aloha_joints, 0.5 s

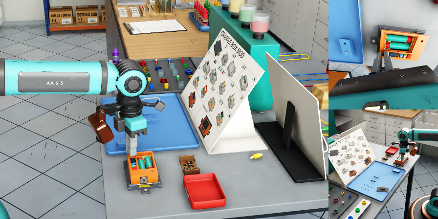R joints -10 -24 121 0 83 168, 407 62 56, 0 0 -100, 37 -93 0, 8. Camera 354 -1066 756, 11 89 -45, 99 -12 1
[-0.174, -0.415, 2.110, 0.003, 1.447, 2.935, 0.07]

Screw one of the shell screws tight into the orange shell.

[-0.173, -0.415, 2.110, 0.003, 1.448, 2.925, 0.21]
